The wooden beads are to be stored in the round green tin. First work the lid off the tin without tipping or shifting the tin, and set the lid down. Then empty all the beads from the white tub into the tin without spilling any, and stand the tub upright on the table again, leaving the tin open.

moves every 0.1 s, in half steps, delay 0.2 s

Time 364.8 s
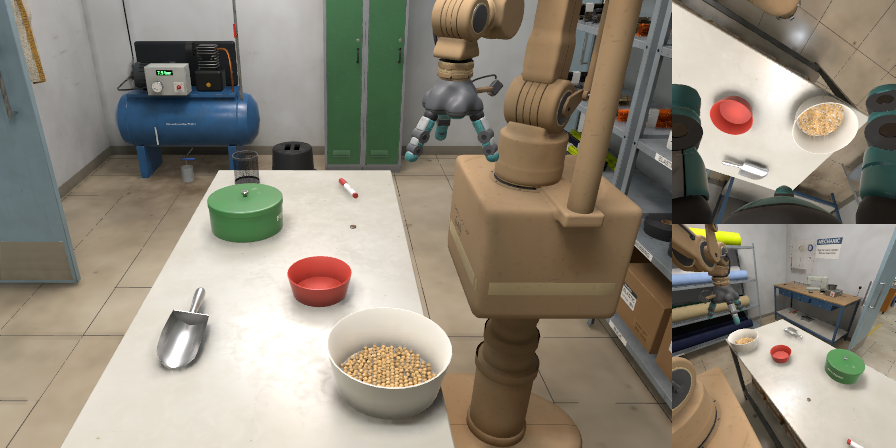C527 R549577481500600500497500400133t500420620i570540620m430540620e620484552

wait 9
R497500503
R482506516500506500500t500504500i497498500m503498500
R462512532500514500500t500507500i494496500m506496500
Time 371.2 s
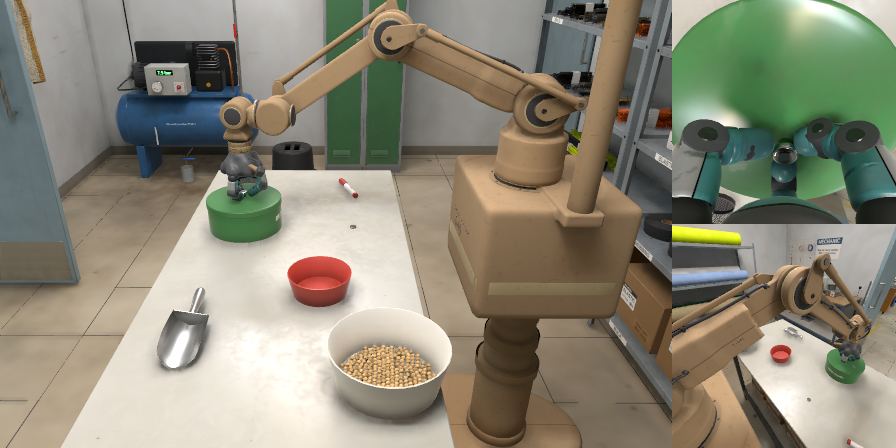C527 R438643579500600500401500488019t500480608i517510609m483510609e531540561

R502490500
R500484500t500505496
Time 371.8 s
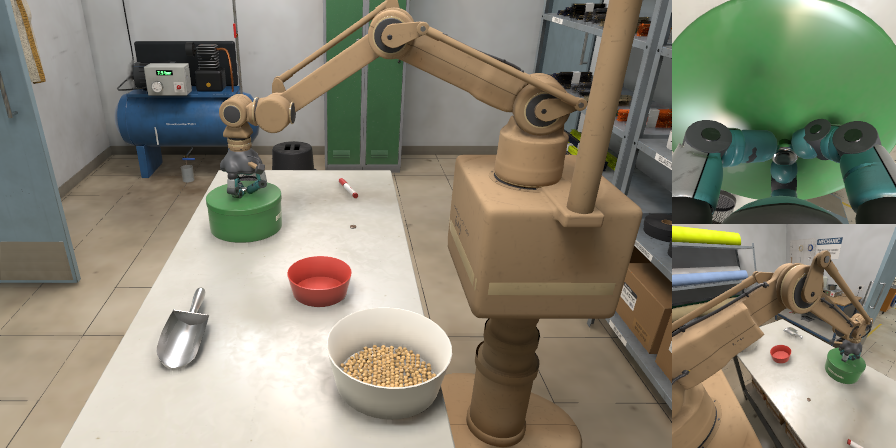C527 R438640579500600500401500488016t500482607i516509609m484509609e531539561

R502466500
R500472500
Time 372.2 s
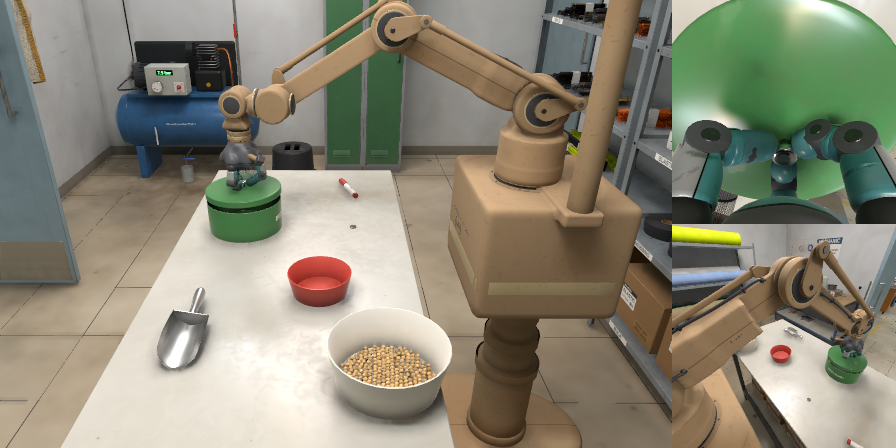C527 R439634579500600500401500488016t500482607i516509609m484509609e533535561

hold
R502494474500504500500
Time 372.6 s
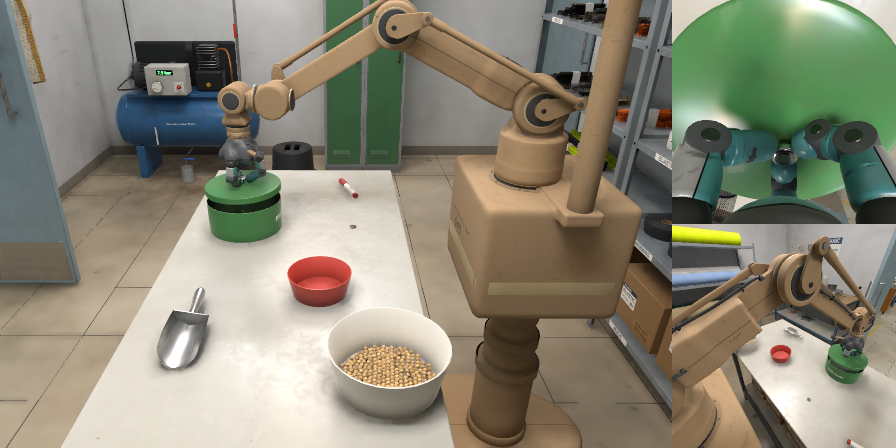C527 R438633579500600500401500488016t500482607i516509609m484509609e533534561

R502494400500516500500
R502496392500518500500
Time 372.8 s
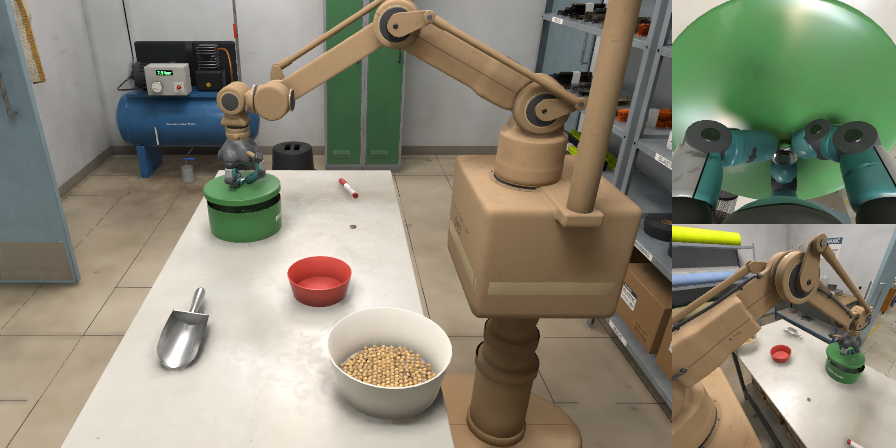C527 R439632573500600500400500491016t500482607i516509609m484509609e534533558

R502498392500520500500
R504498392500520500500
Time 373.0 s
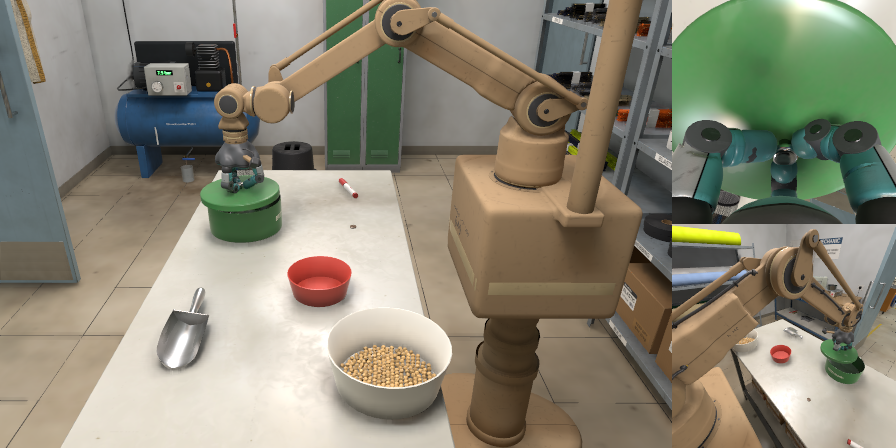C527 R439631562500600500400500497016t500482607i516509609m484509609e534531553

R502500390500520500500
R502504392500520500500
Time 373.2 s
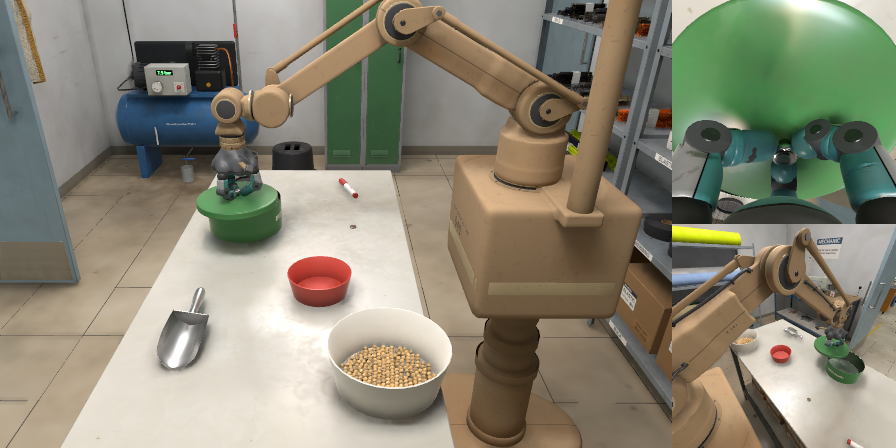C527 R439631553500600500400500502016t500482607i516509609m484509609e534531548

R502516398498518500500
R502546427498514500500
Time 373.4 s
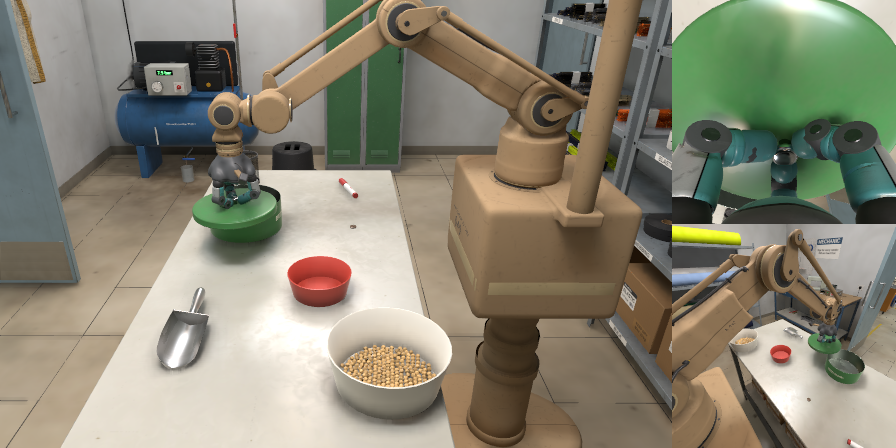C527 R439631539500600501401500512016t500482607i516509609m484509609e534531542

R501576457500512500500
R500590482500510500500
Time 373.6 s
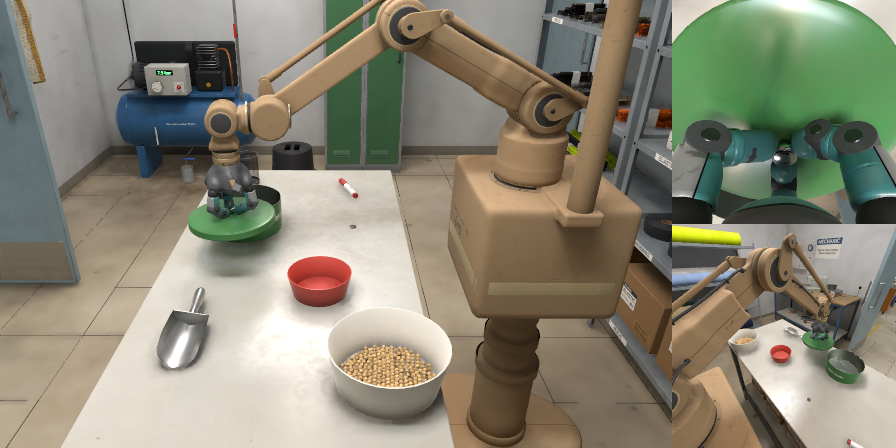C527 R439633527500600500402500519015t500482607i516509609m484509609e533532537

R501588494498508500500
R502570500
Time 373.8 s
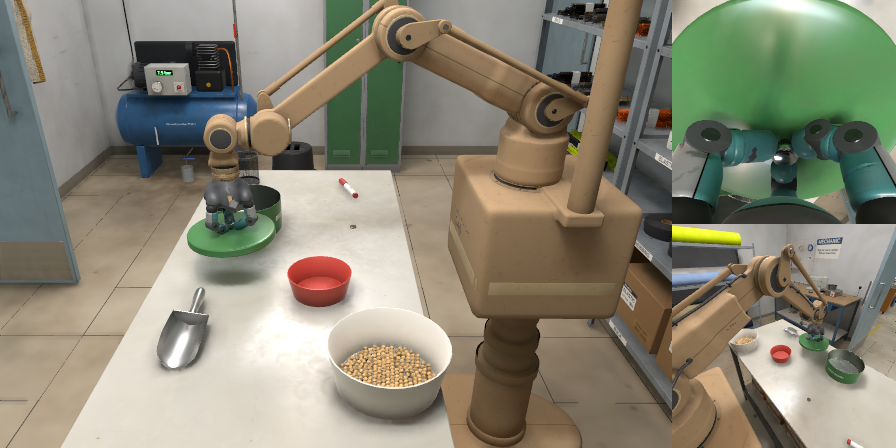C527 R439641522500600501403500524015t500482607i516509609m484509609e531537534

R502548502500502502500
R500532502
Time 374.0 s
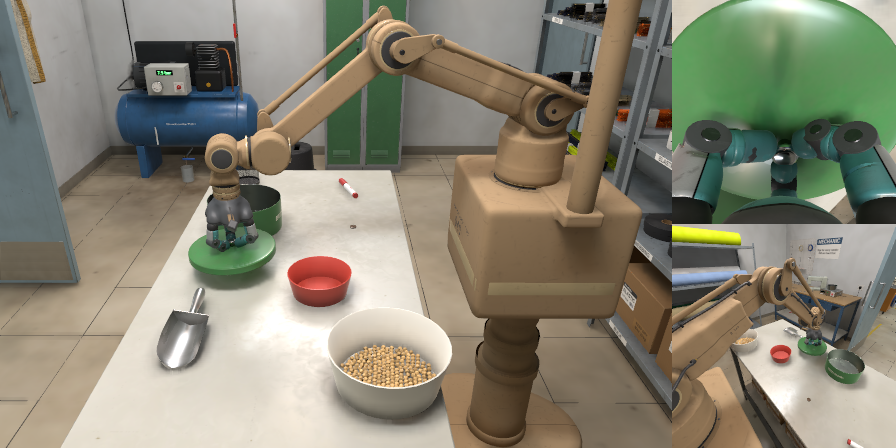C527 R439651521500600500404500527015t500482607i516509609m484509609e529544534

R500522500500500500500
R500510500
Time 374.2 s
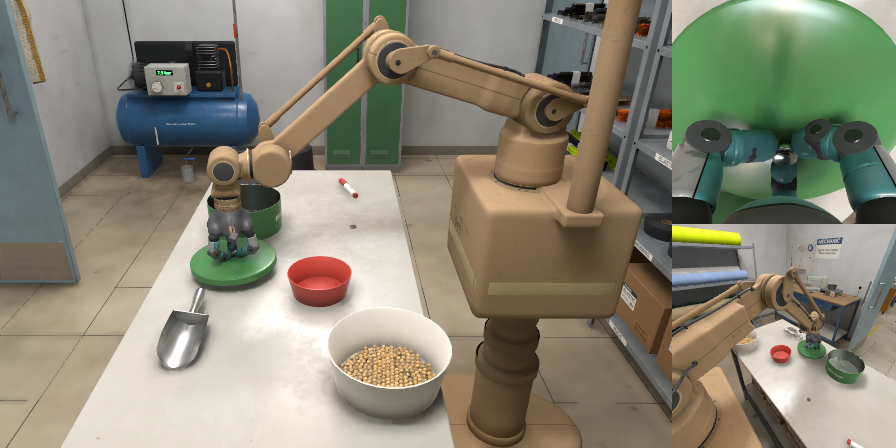C527 R439657522500600500404500528015t500482607i516509609m484509609e527548534

hold
R502498500
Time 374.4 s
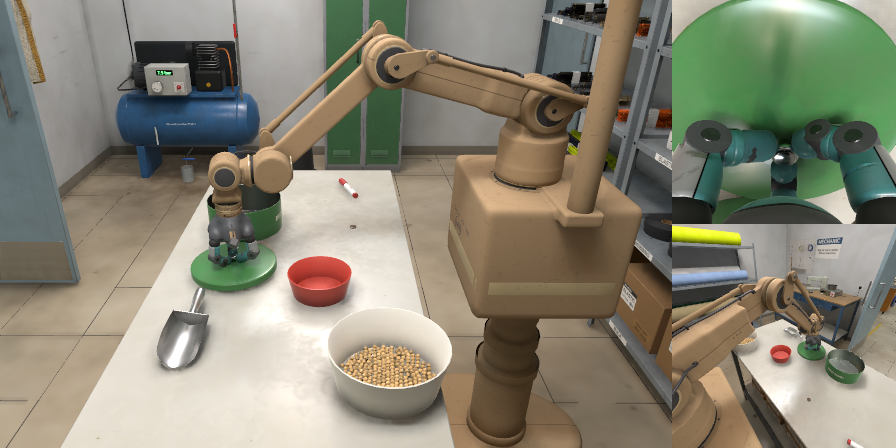C527 R439659522500600500404500528015t500482607i516509609m484509609e527550533

hold
Rt500503498i492496494m507496494
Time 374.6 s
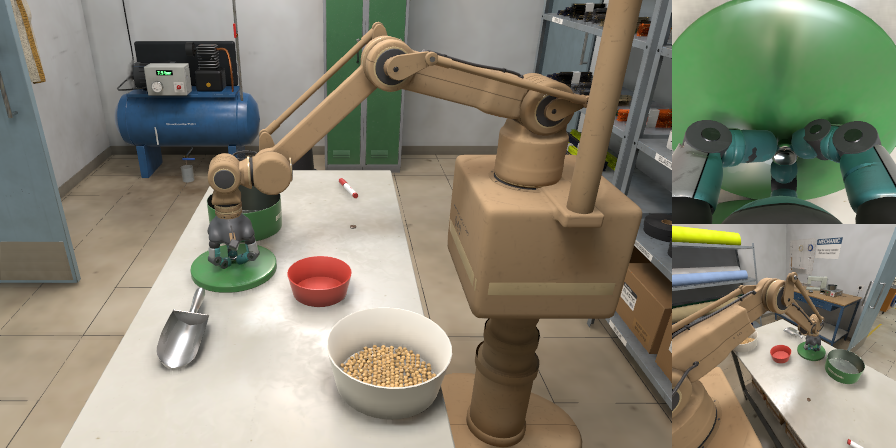C527 R439660522500600500404500528016t500482607i516509609m484509609e527550533

Rt500501499i497499498m503499498
Rt500499500i500500499m500500499
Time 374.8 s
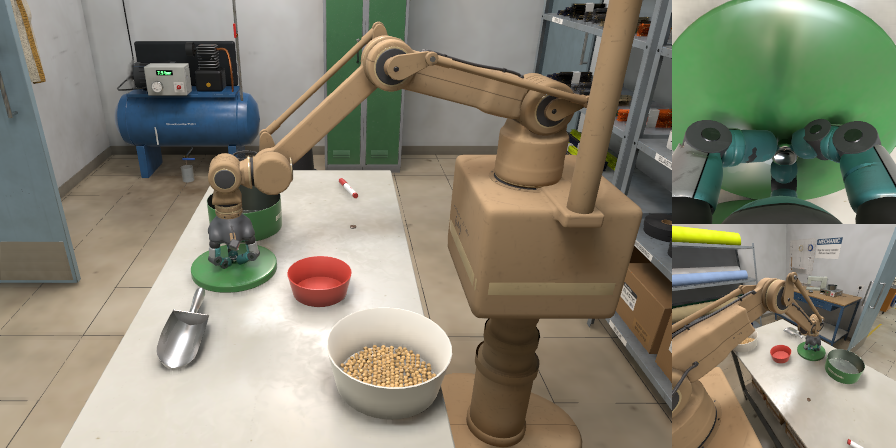C527 R439660522500600500404500528016t500482607i516509609m484509609e527550533

Ri501500499m499500499
Rt500499499
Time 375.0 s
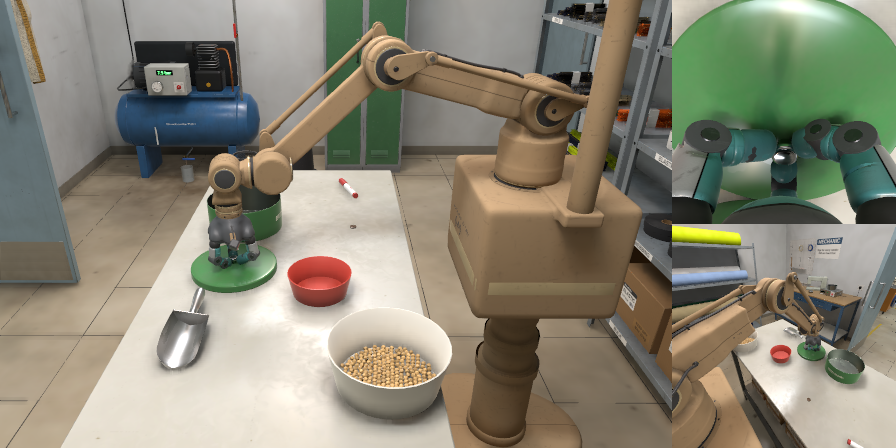C527 R439660522500600500404500528016t500482608i516510609m484509609e527550533

Ri501501499m499501499
Rt500497499i503501499m497501499
Rt500492501i507504500m493504500
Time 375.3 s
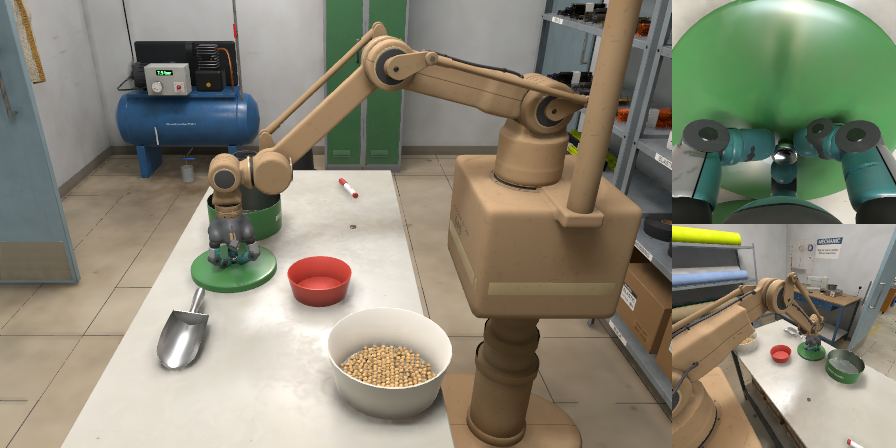C527 R439660522500600500404500528019t500481608i518510609m483510609e527550533

Rt500491501i507504500
Rt500494502i505503501
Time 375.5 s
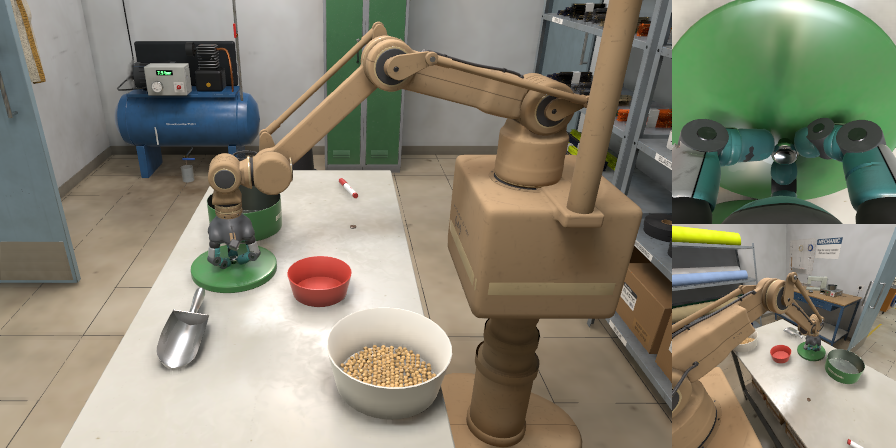C527 R439660522500600500404500528020t500480607i518510609m482510609e527550534

Rm497502501
Rt500499501
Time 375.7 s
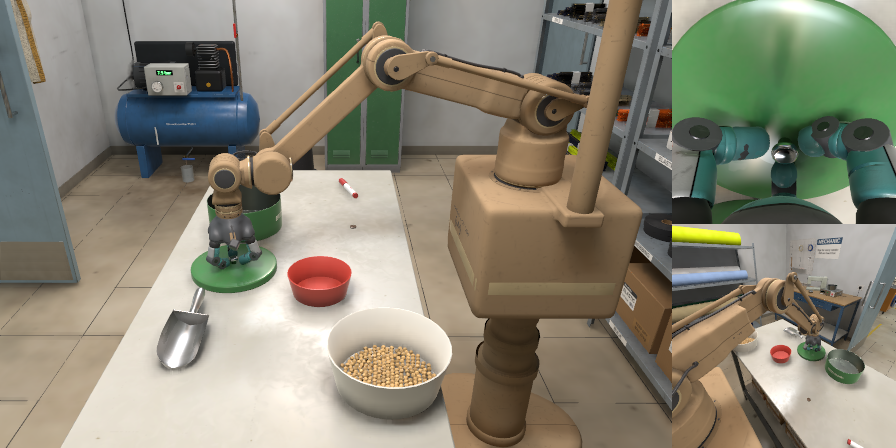C527 R439660522500600500404500528030t500475608i522513609m478513608e527550534

hold
hold
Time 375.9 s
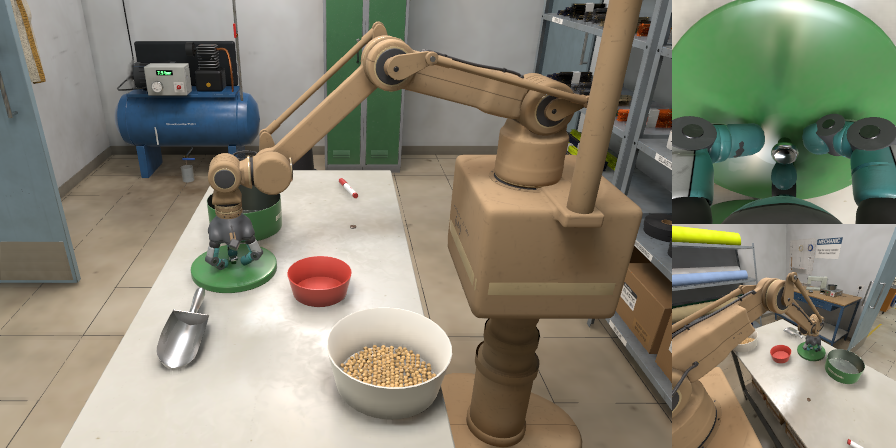C527 R439660522500600500404500528035t500472609i524514609m476514609e527550534

R500474500500502500500t500496500i503502500m497502500
R502446498502506500500t500492501i506503501m494503501
R511422488504510501500t500493501
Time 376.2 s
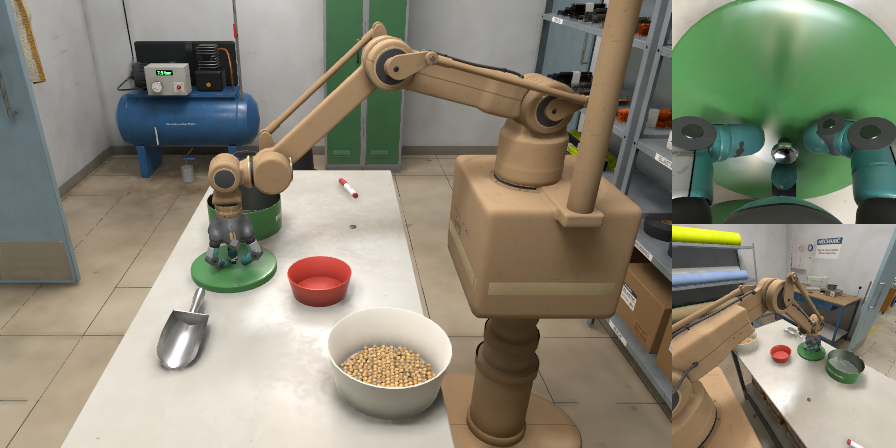C527 R439660522500600500404500528036t500472609i525514609m475514609e527550534

R520414474504514501500t500496501
R535424453505518503500
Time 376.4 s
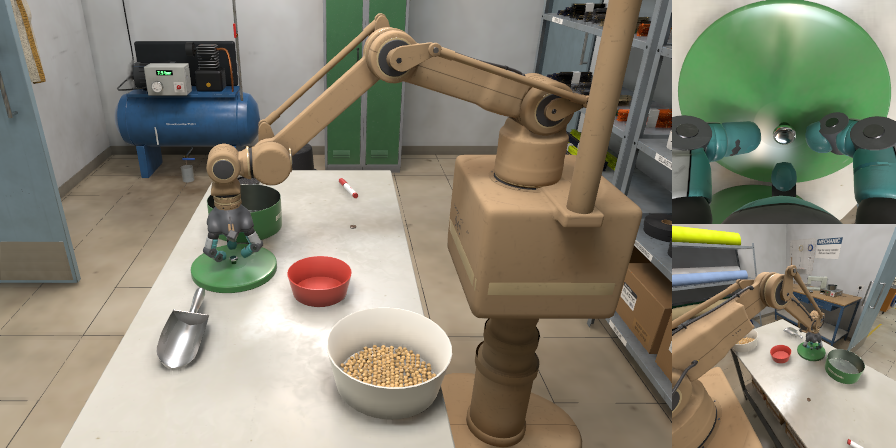C527 R439652521500600501405500531043t500467610i527516610m473516610e528546533

R550442433505520503500
R559464419507522504500
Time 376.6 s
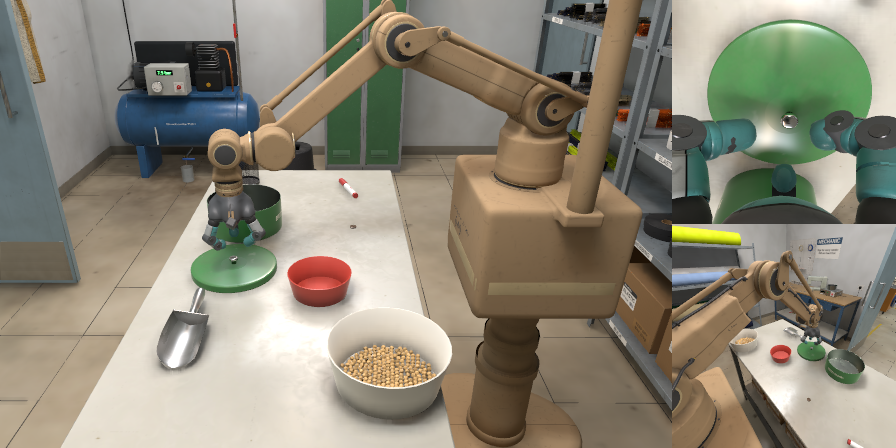C527 R442643518499600502407499536048t500465610i530517610m470517610e531539532

R560480415507524504500
R561488413506524501500
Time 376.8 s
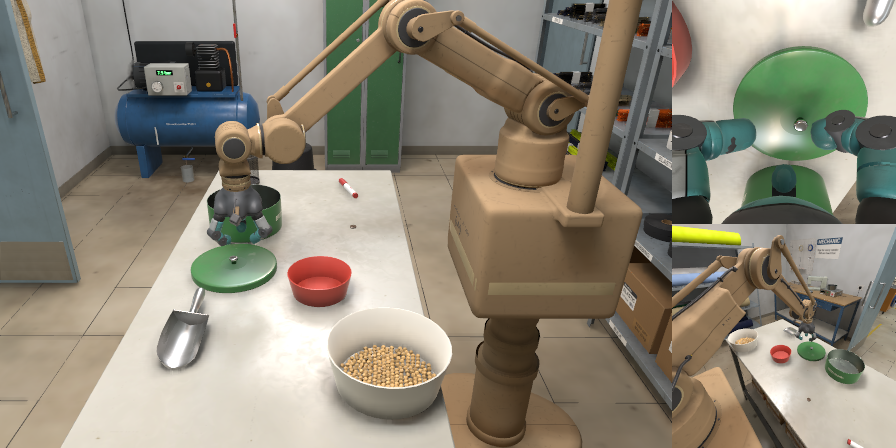C527 R448638510498600505410496543049t500465610i530517610m470517610e535531529

R563488414506524501500
R564488414507524504500
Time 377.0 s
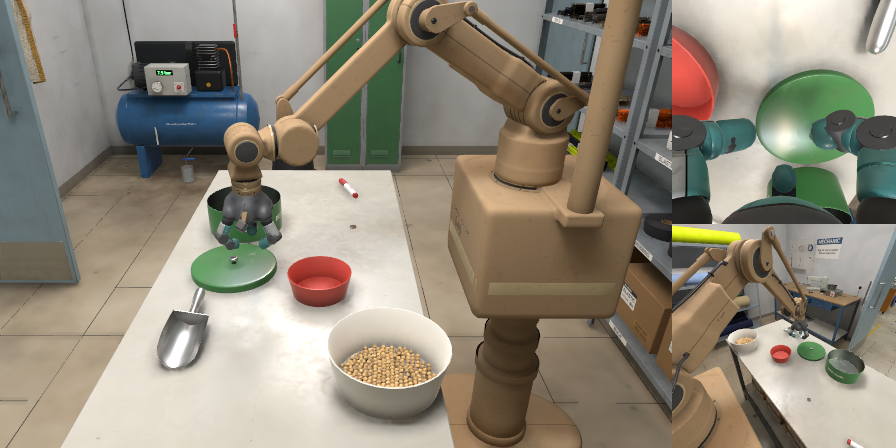C527 R453637502497600507413494549049t500465610i530517610m470517610e539527524

R563488414507522504500
R563490412505522503500
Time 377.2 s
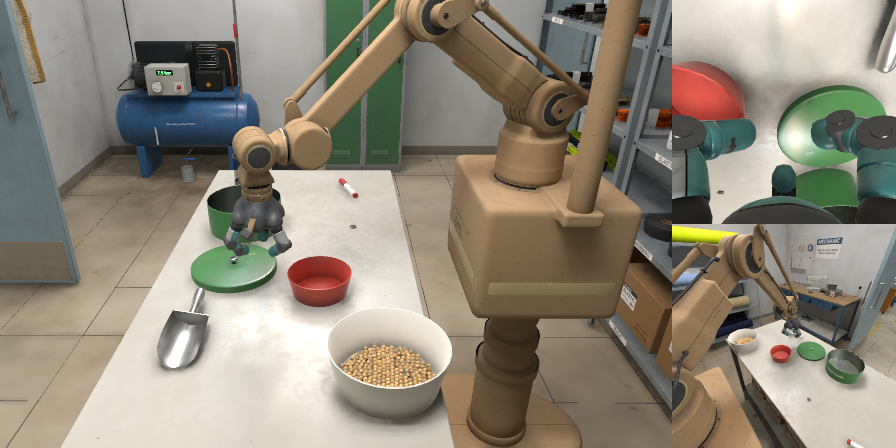C527 R459635493497599510418492557049t500465610i530517610m470517610e542525519

R563492414505522503500
R563494414505522503500
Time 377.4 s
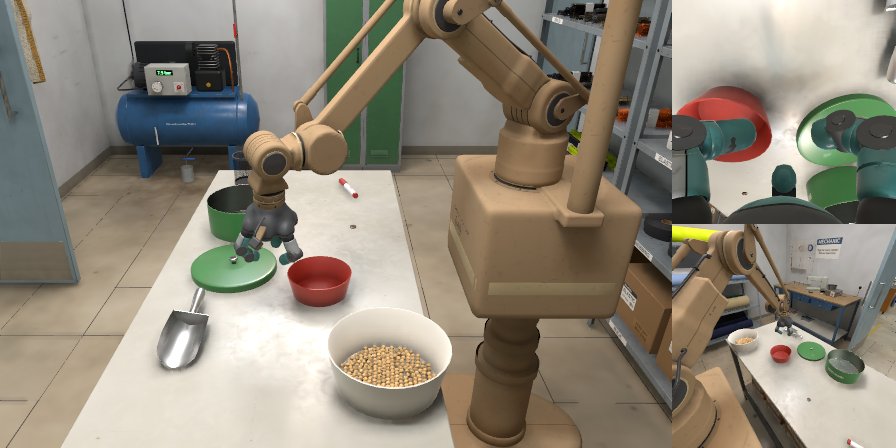C527 R468634481497599514425488565049t500465610i530517610m470517610e546523514

R565494412505522505500
R565496412505522505500
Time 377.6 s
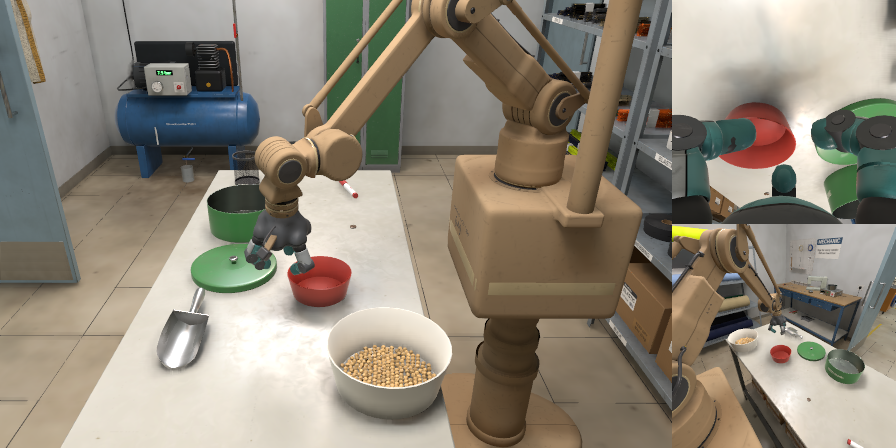C527 R473633474496599516429486569049t500465610i530517610m470517610e549522509

R563498414505522505500
R563500414505522505500
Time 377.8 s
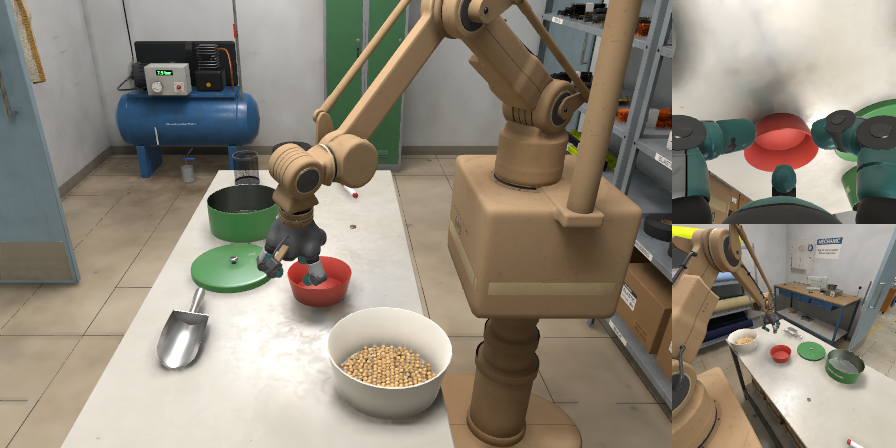C527 R481633462496598519437483576049t500465610i530517610m470517610e553521504

R563502414505520505500
R563502414505520505500
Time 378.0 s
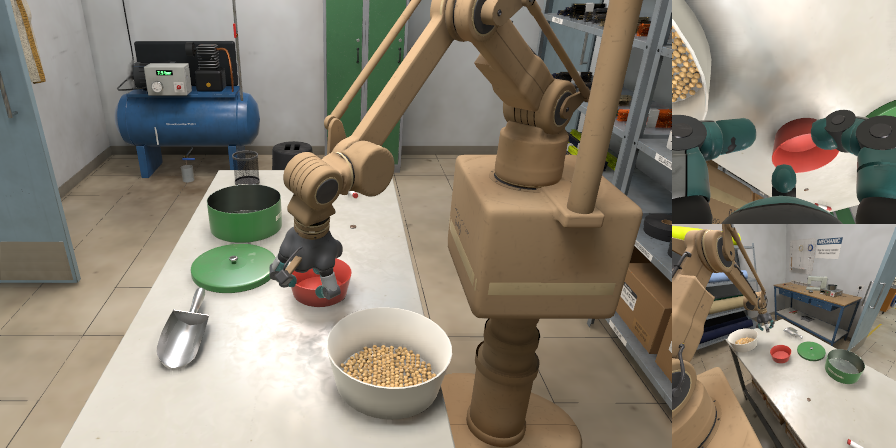C527 R486633455495598520443481580049t500465610i530517610m470517610e556522499

R563502414505520505500
R563502414505520505500
